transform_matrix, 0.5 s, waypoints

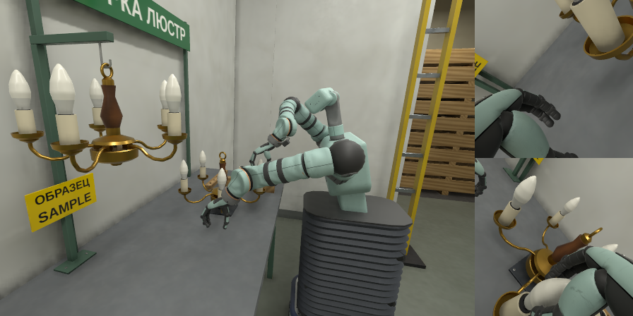R 402 201 217, 0 0 -100, 99 12 0, 33, tips 13 16 104, 20 61 105, 5 61 105. L 497 483 86, 0 -1 -100, -100 0 0, 45, tips 12 -10 104, 20 -68 105, 6 -68 105. Base. Camera 248 1171 498, 25 -94 -24, -97 -26 2
right matrix: -0.118 0.993 -0.001 0.402 0.993 0.118 -0.001 0.201 -0.001 -0.001 -1.000 0.217; gripper: 0.033; thumb: 0.013 0.016 0.104; index: 0.020 0.061 0.105; middle: 0.005 0.061 0.105
left matrix: 0.001 -1.000 -0.002 0.497 -1.000 -0.001 -0.007 0.483 0.007 0.002 -1.000 0.086; gripper: 0.045; thumb: 0.012 -0.010 0.104; index: 0.020 -0.068 0.105; middle: 0.006 -0.068 0.105
base: 0.000 0.000 0.000

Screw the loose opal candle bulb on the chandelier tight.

right matrix: -0.906 0.423 -0.003 0.402 0.423 0.906 -0.003 0.200 0.002 -0.004 -1.000 0.217; gripper: 0.041; thumb: 0.013 0.012 0.104; index: 0.020 0.066 0.105; middle: 0.005 0.066 0.105
left matrix: 0.005 -1.000 0.012 0.498 -1.000 -0.005 -0.006 0.483 0.006 -0.012 -1.000 0.085; thumb: 0.012 -0.011 0.104; index: 0.020 -0.069 0.105; middle: 0.005 -0.068 0.105
base: 0.000 -0.001 0.000
